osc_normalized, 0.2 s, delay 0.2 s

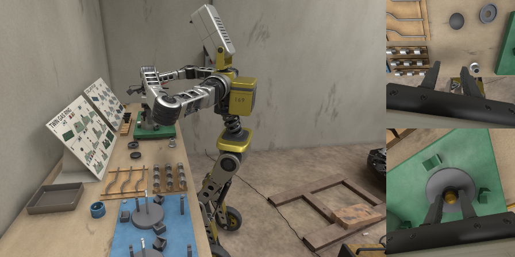R 568 -130 70, 0 0 -100, 27 -96 0, 33. L 290 310 205, 0 0 -100, 28 -96 0, 42. Base. Camera -228 1124 571, 33 -86 -40, -93 -36 1

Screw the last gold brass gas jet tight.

[0.000, 0.000, -0.002, 0.000, 0.000, 0.013, 0.41, 0.000, 0.000, 0.000, 0.000, 0.000, 0.000, 0.24, 0.000, 0.000, 0.000]
